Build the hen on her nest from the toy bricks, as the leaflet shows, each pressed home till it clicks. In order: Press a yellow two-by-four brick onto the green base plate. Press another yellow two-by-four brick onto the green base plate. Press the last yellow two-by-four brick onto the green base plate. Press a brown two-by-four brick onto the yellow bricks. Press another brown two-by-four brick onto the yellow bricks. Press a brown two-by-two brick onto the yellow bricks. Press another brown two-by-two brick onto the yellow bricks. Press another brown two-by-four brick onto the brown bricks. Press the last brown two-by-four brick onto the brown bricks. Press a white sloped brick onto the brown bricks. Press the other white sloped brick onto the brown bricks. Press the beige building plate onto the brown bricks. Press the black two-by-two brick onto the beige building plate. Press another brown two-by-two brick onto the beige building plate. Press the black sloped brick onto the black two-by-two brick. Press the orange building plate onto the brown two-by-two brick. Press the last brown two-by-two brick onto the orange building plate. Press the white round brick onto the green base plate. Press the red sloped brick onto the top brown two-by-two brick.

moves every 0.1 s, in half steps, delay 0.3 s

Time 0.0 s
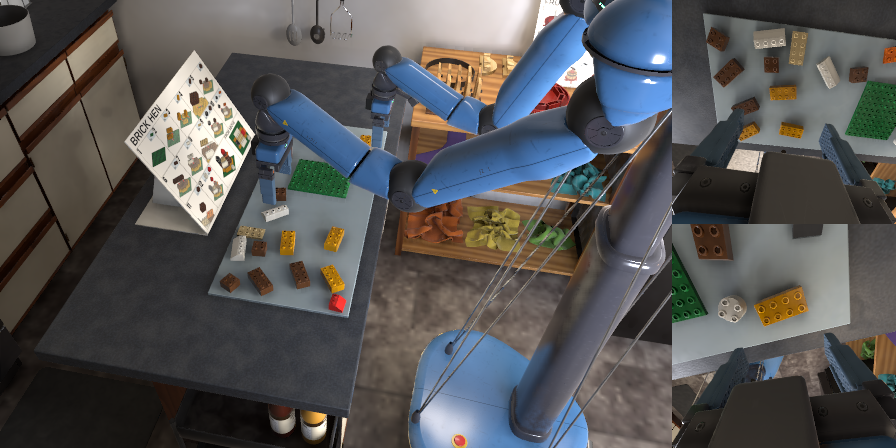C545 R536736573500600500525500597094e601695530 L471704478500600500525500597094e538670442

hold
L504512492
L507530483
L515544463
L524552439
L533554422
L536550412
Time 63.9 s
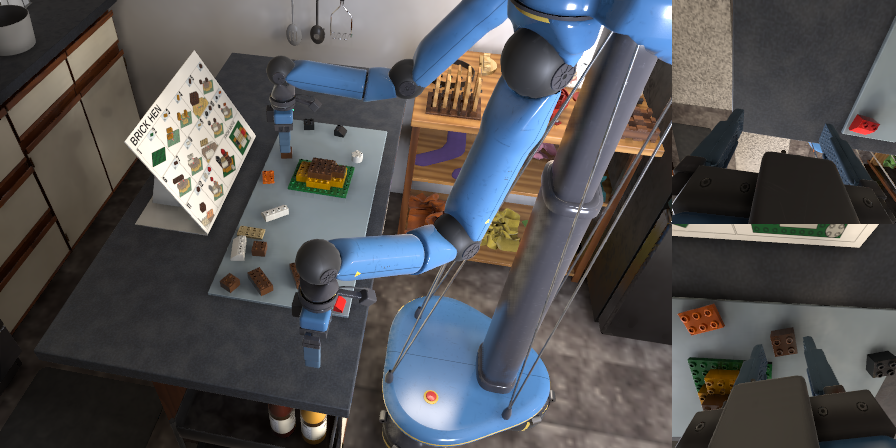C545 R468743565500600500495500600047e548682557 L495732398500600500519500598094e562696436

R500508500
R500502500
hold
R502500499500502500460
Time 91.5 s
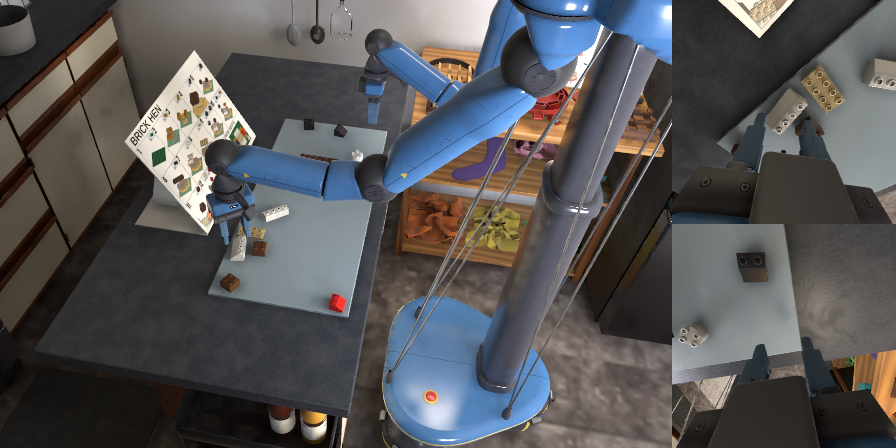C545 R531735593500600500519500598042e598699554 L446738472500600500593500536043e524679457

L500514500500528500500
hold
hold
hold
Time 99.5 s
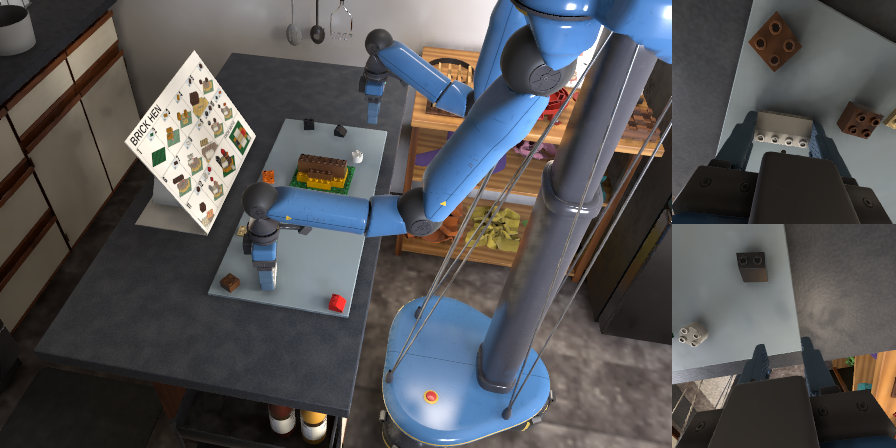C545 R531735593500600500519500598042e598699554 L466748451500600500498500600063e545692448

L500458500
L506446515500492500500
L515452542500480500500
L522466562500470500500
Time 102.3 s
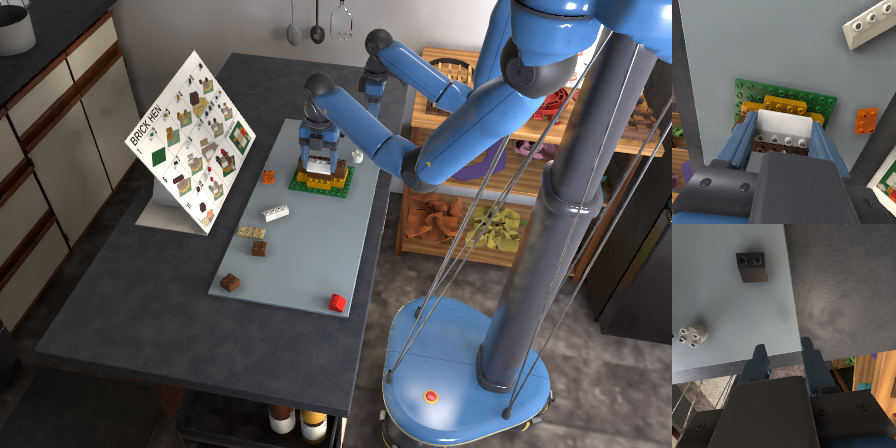C545 R531735593500600500519500598042e598699554 L493734531500600500402500521062e550688476

hold
L501502502
L502504506
L501506504
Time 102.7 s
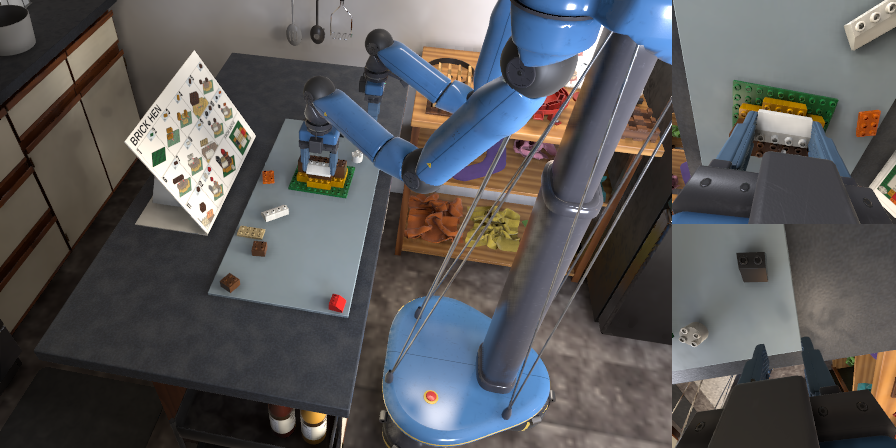C545 R532735593500600500519500598042e598699554 L493734531500600500402500521062e550688476

L501508502
L500512500
L500516500
L500524500
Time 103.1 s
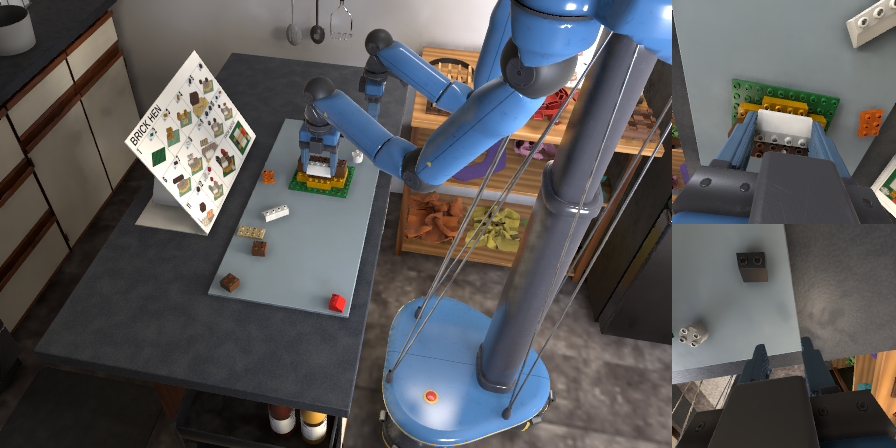C545 R532735593500600500519500598042e598699554 L493736531500600500402500521062e550688476

L500526500
L500526500
L500524500
L500512500
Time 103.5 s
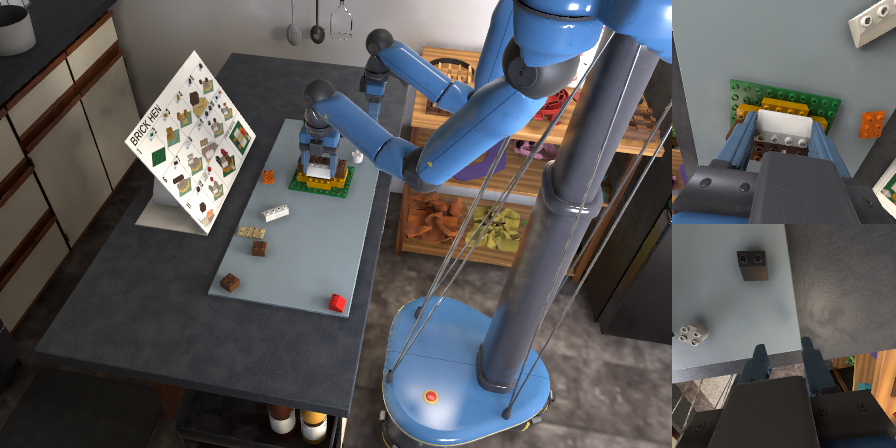C545 R532735593500600501519499598042e598699554 L493737531500600501402500521062e550688476

L500500500
L502496499
hold
hold
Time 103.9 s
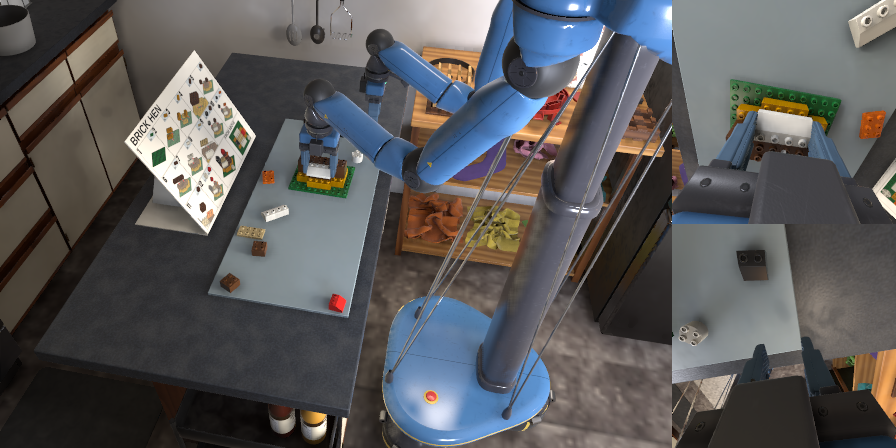C545 R532735593500600500519500598042e598699554 L493737531500600501402500521062e550688476

hold
L500498500
hold
hold
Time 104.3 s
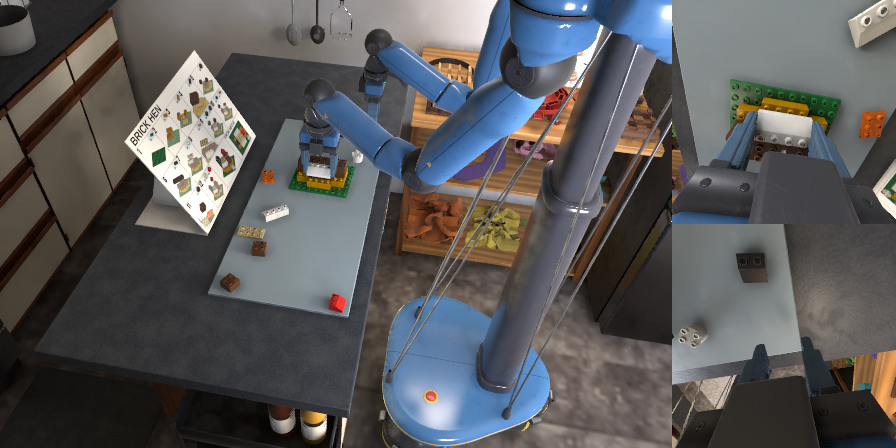C545 R532735593500600500519500598042e598699554 L493737531500600500402500521062e550688476

hold
L500500500500500500511
hold
hold
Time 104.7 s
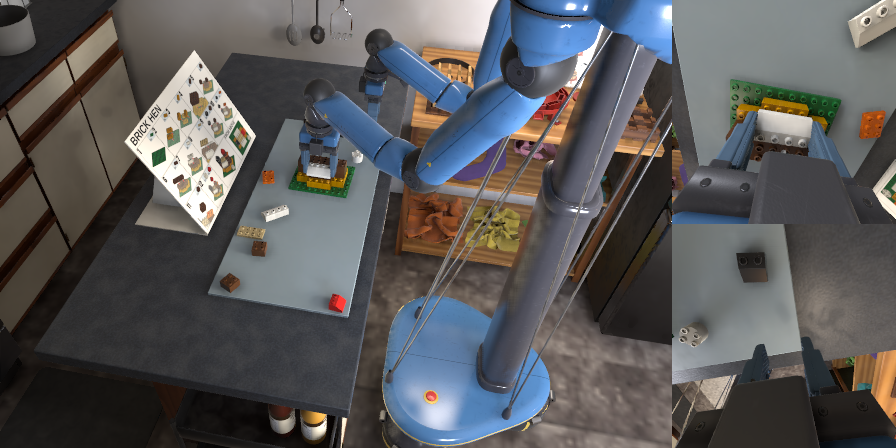C545 R531735593500600500519500598042e598699554 L493737531500600500402500521062e550688476

hold
L500496500
L500478500
L497458497500498500505
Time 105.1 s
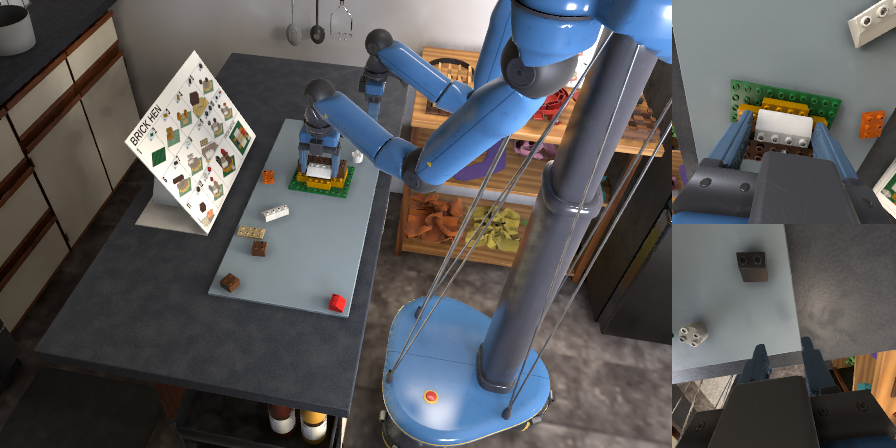C545 R532735593500600500519500598042e598699554 L493737531500600500402500521073e550688476

L483458482500486500500
L466470463500474500500
L455482454500468500500
L453494452499466498500
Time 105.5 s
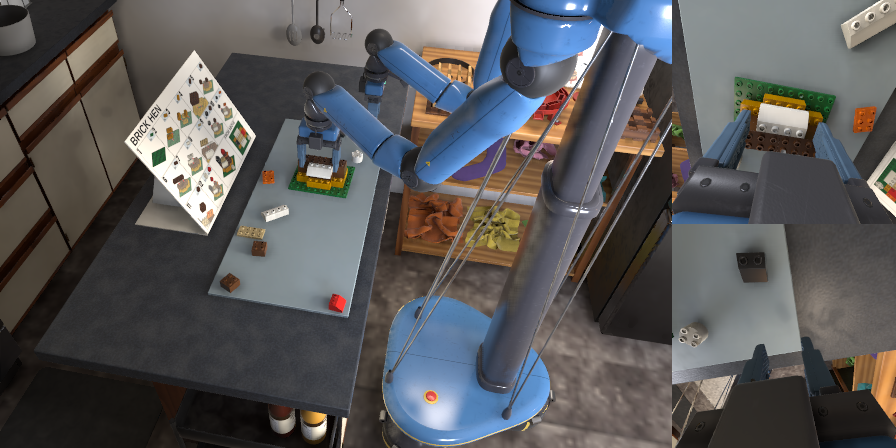C545 R532735593500600500519500598042e598699554 L490729529500600500401500514078e549688476

L453508452499466498500
L455518452500466500500
L455524454499464502500
L455528454498464501500
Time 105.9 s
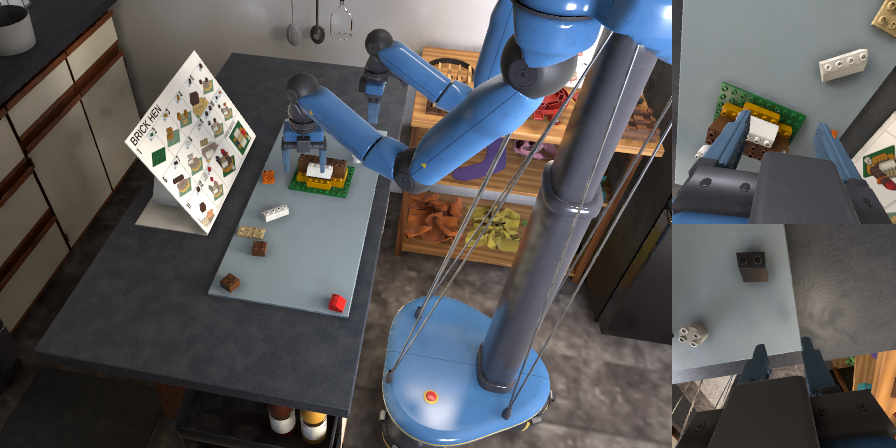C545 R531735593500600500519500598042e598699554 L480729518501600500401501488078e544687473

L455532454500466500500
L456534456501468502500
L464534464501474502500
L475530474500482500500
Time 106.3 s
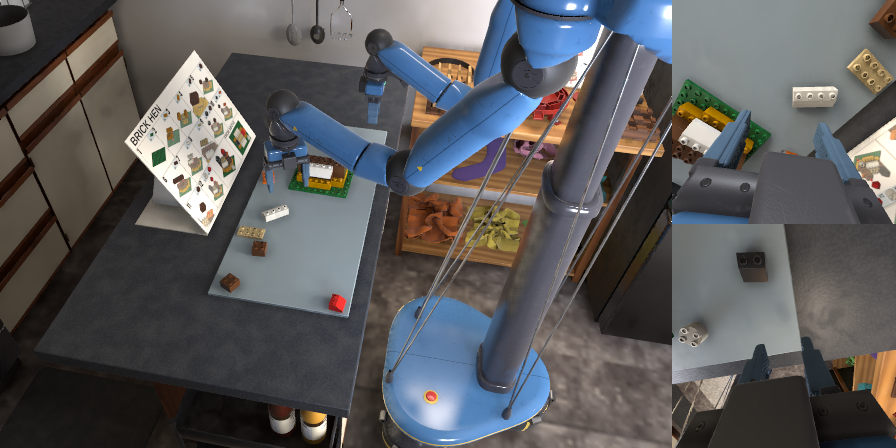C545 R532735593500600500519500598042e598699554 L471735510501600500406501465078e539686470

L488516487
hold
L502500499
hold
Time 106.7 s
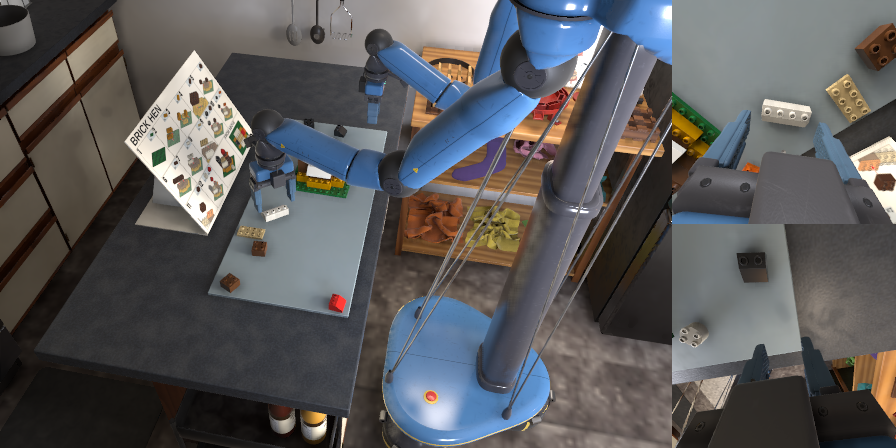C545 R531735593500600500519500598042e598699554 L465741504501600500412501452078e536684468

hold
hold
L500520500500498500500
L501538502
L501534502
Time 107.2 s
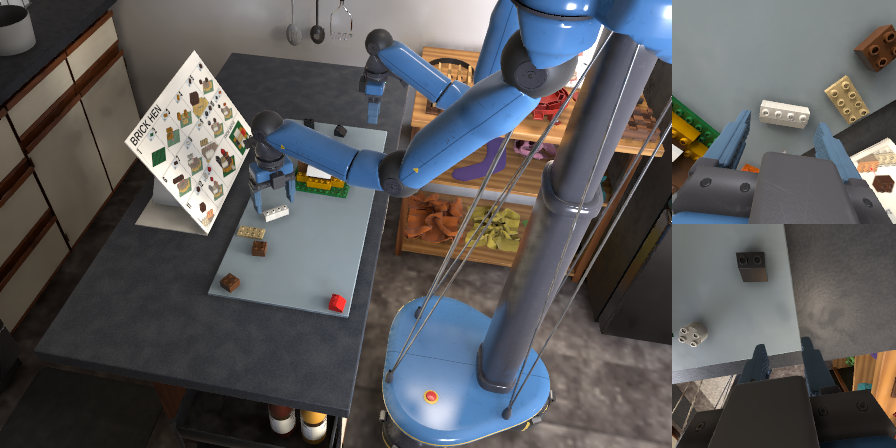C545 R532735593500600500519500598042e598699554 L465741504500600500412500452078e537685468

L500520500
hold
hold
L500500500501500502460
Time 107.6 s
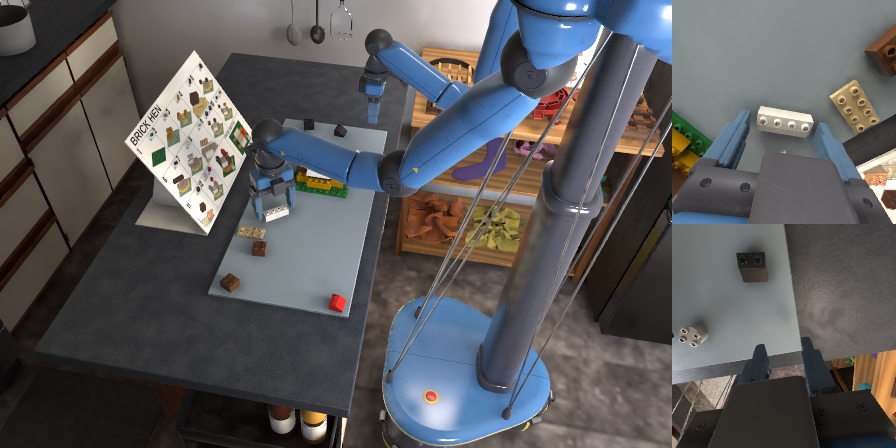C545 R531735593500600500519500598042e598699554 L465747504501600500413501452078e536684468

L500500500500500500460
L502500499500500500460
L500498500500500500460
L500500500500500500490
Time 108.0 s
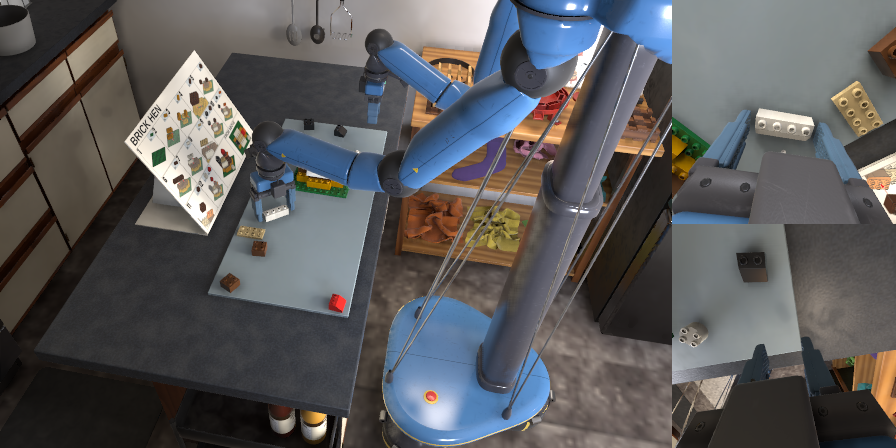C545 R532735593500600500519500598042e598699554 L465748504500600500413500452078e537685468

L500500500500500500490
L500496500500500500490
L500472500
L503446503
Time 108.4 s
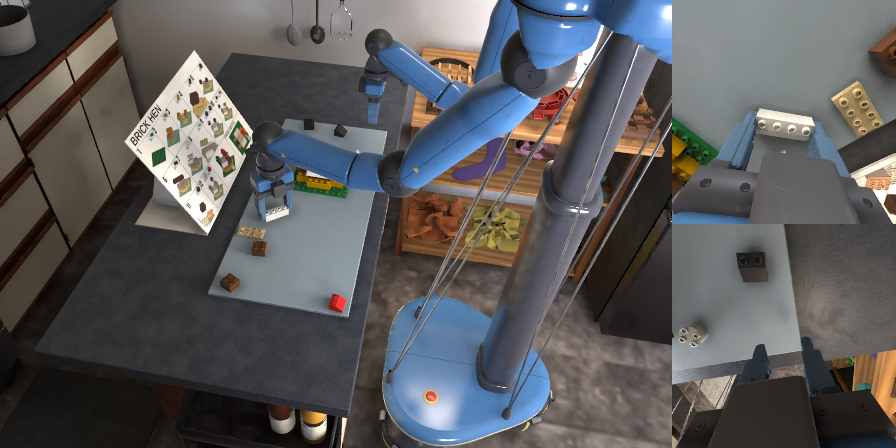C545 R532735593500600500519500598042e598699554 L465748504500600500413500452062e537685468

L518436522500510500500
L532438545500520500500
L543444561498528501500
L549450570499532498500
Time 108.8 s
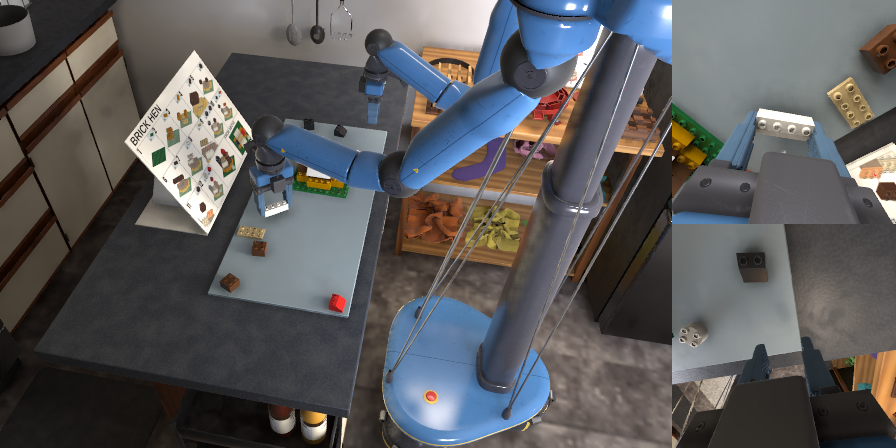C545 R531735593500600500519500598042e598699554 L467739506500600501411500454062e538685469

L552462573499534498500
L552474573500534500500
L552486573500534500500
L553494575499534498500
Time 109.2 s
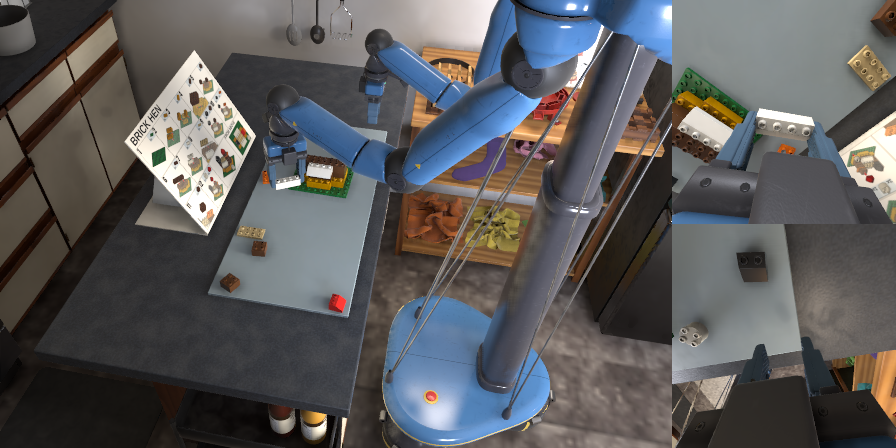C545 R532735593500600500519500598042e598699554 L476728518500600500404500473062e541685475

L552502575501534498500
L552506573502534499500
L546514567500530500500
L539522554500526500500
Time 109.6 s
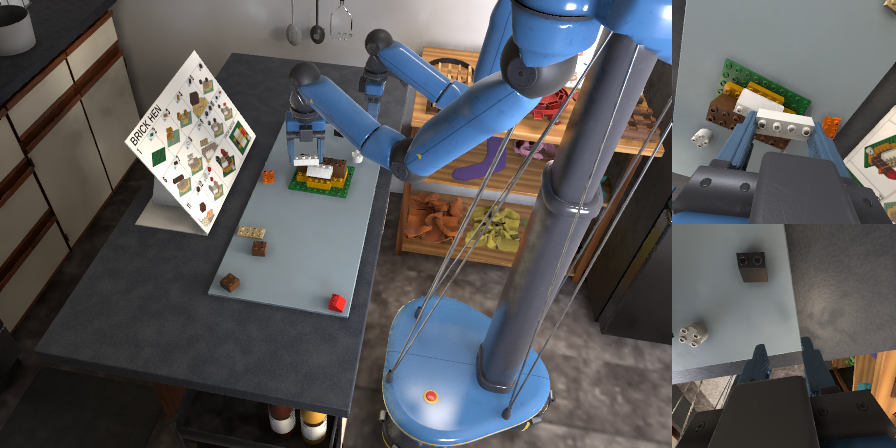C545 R531735593500600500519500598042e598699554 L487726535500600499400500499062e544683482

L522526529502516499500
L507524511
L500522500
L499520498
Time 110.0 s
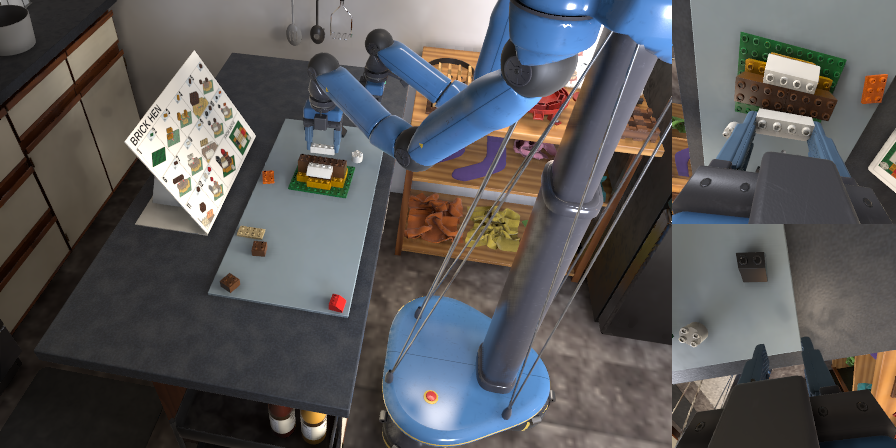C545 R532735593500600500519500598042e598699554 L497730548500600499402500520062e547682487

L499512498
hold
hold
L499500496
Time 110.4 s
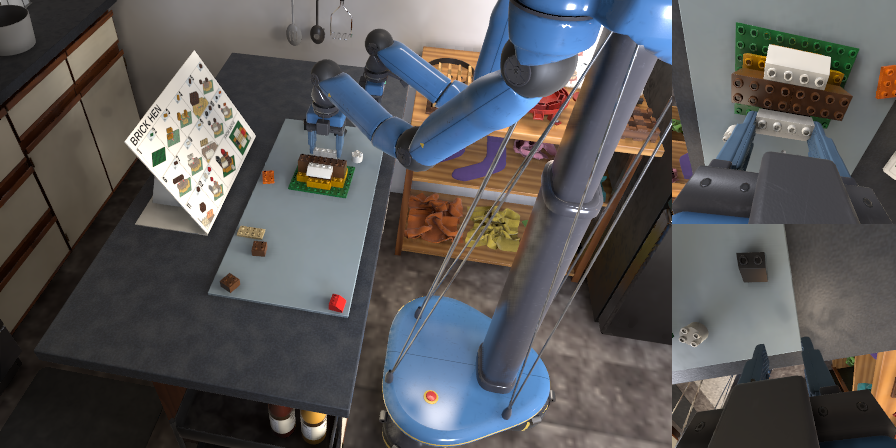C545 R531735593500600500519500598042e598699554 L497735548500600500402500521062e548683487

L497502495
L497504495
L499508498
L500512500
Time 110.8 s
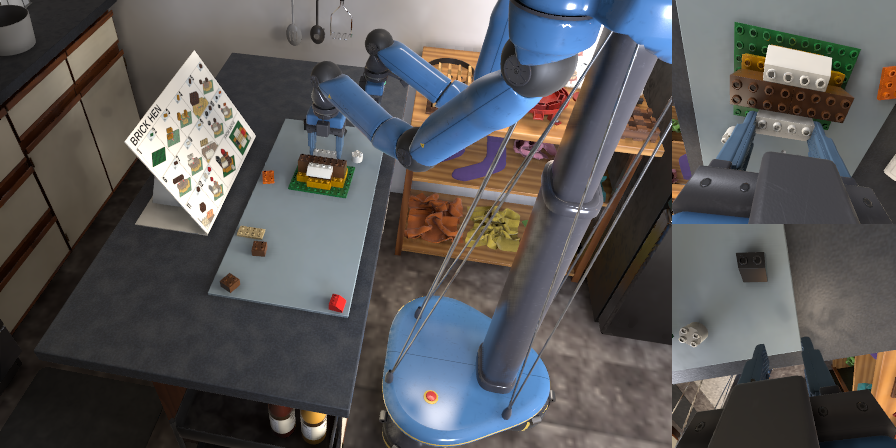C545 R532735593500600500519500598042e598699554 L497735548500600500402500521062e547683486

L500516500
L500522500
L500526500
L500524500
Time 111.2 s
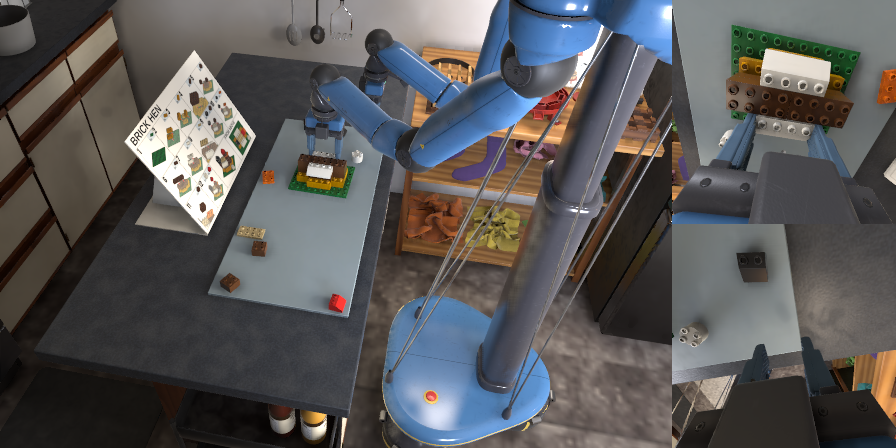C545 R532735593500600500519500598042e598699554 L496736547500600500402500521062e547683486

L500522500
L500510500
L500498500
L502496499
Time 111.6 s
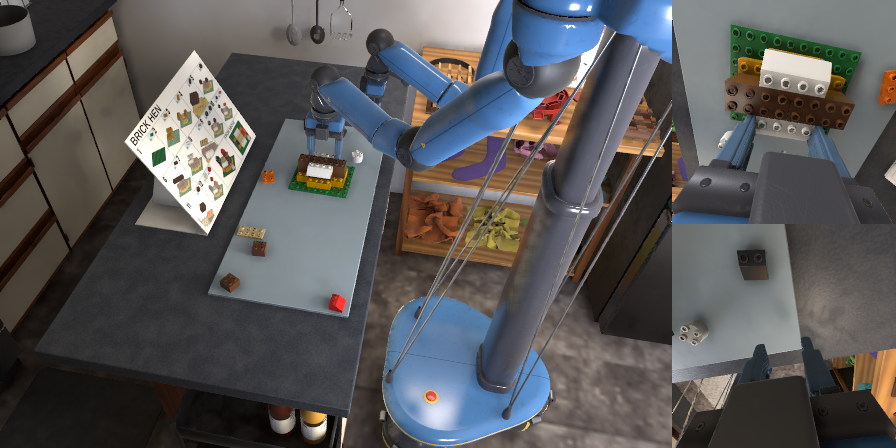C545 R532735593500600501519499598042e598699554 L496737547500600500402500521062e547682486

hold
L502496499
hold
hold
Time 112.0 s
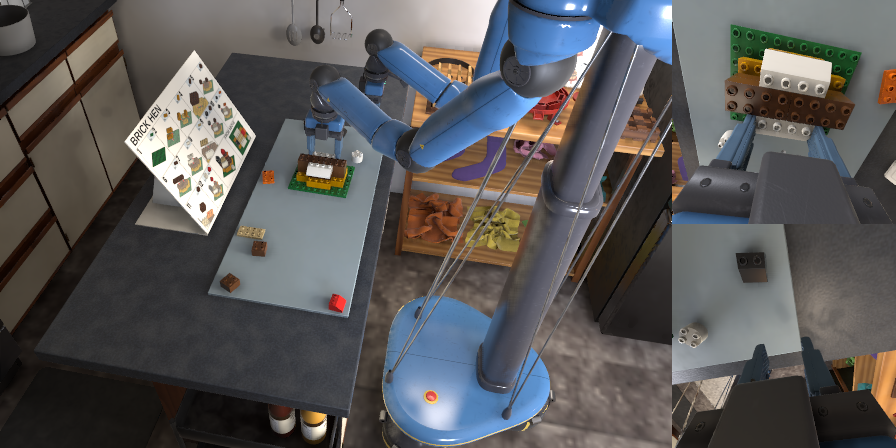C545 R531735593500600500519500598042e598699554 L496737547500600500402500521062e548683486

hold
hold
hold
L502500499498500501511
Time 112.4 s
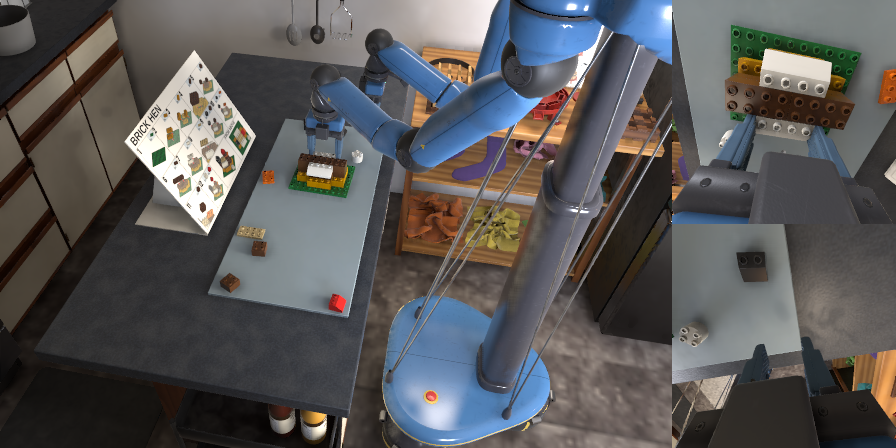C545 R532735593500600500519500598042e598699554 L497736547500600500402500521062e548683486

hold
hold
hold
hold
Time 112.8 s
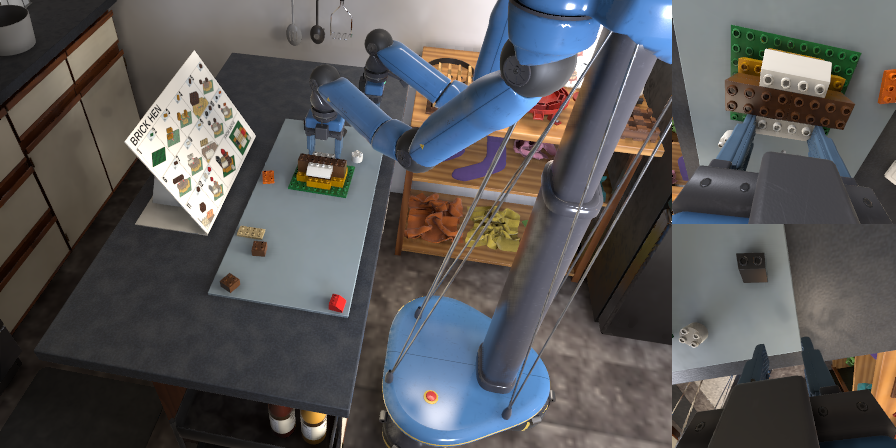C545 R531735593500600500519500598042e598699554 L497737547500600500402500521062e548683486

hold
L499496498
L499478498
L497460495500502500460
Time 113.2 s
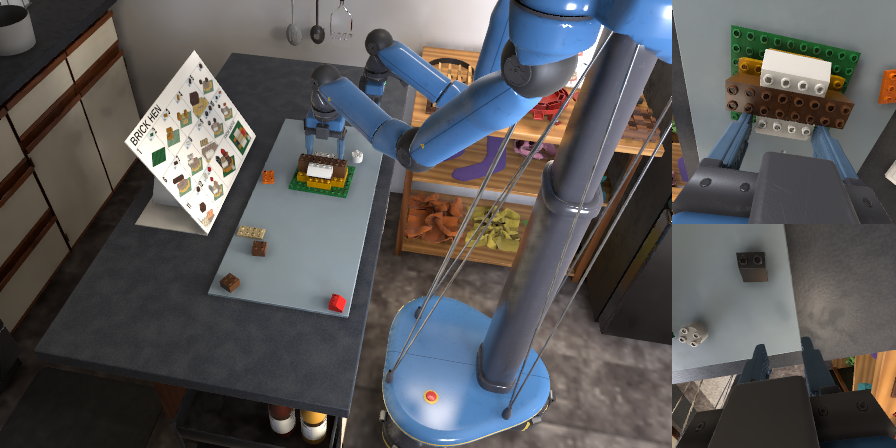C545 R532735593500600500519500598042e598699554 L497737547500600499402500521073e548683486

L481458474500520500460
L464470447500538500460
L450484428500550500500
L443494422500556500473
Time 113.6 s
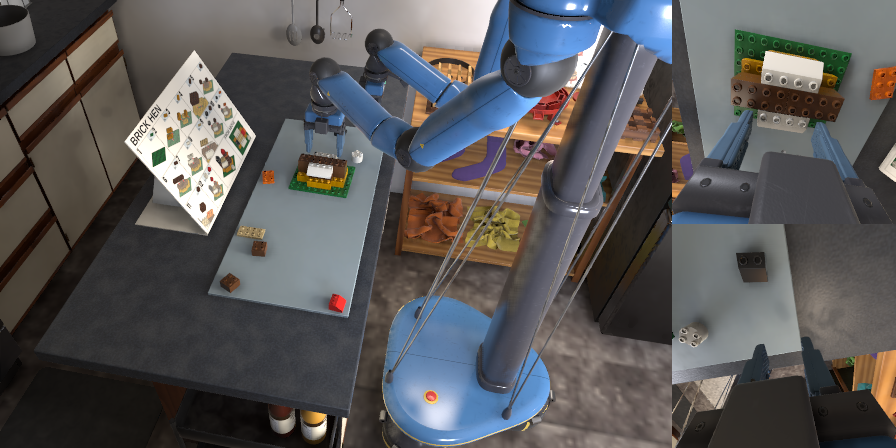C545 R532735593500600500519500598042e598699554 L495730545500600500404500527073e547683485

L442502418500558500500
L442508420500558500500
L442514420498558501500
L445516421498558501500
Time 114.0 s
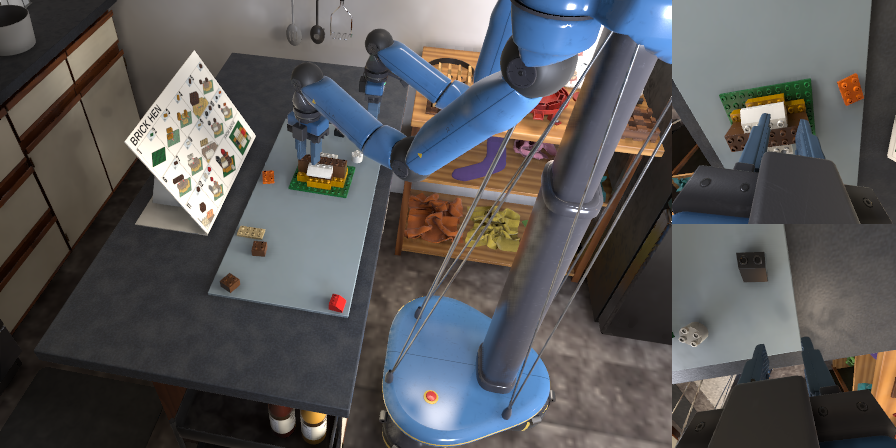C545 R531735593500600500519500598042e598699554 L483728528500600500422500563033e543684478

L445518421500558500500
L442518420500558500500
L442520420498558501500
L445520421501558502500
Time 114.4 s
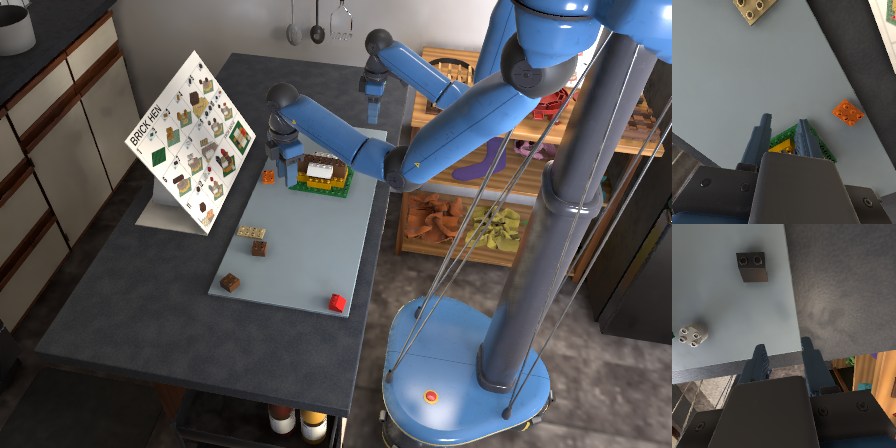C545 R532735593500600500519500598042e598699554 L470731511500600500457500590031e538684471

L448520427501554502500
L454522435498548501500
L467526453498536501500
L477524469501524502500
